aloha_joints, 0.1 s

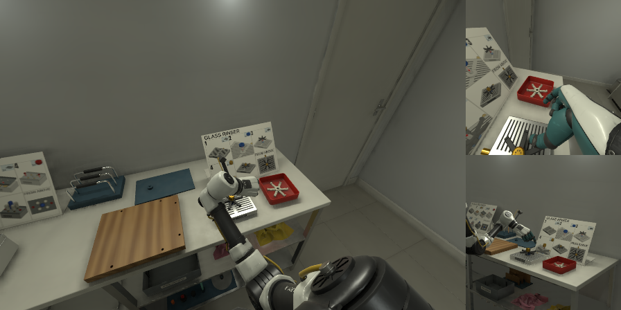R joints 16 6 96 -45 -99 108, 455 -408 148, 42 -27 -87, -40 -91 10, 47, tips 15 4 124, 15 89 126, 6 44 74, -10 40 66, -22 39 59. Torso joints 447. Base. Head -36 36. Camera 63 -54 705, 66 -47 -59, -58 -81 0
[0.274, 0.098, 1.683, -0.792, -1.731, 1.891, 0.49, 0.015, 0.004, 0.124, 0.015, 0.089, 0.126, 0.006, 0.044, 0.074, -0.010, 0.040, 0.066, -0.022, 0.039, 0.059, 0.447, 0.000, 0.000, 0.000, -0.622, 0.627]

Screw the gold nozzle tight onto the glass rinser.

[0.125, 0.247, 1.918, -0.613, -1.663, 1.691, 0.49, 0.014, 0.004, 0.124, 0.015, 0.090, 0.125, 0.006, 0.044, 0.073, -0.010, 0.040, 0.065, -0.021, 0.039, 0.059, 0.447, 0.000, 0.000, 0.000, -0.620, 0.626]
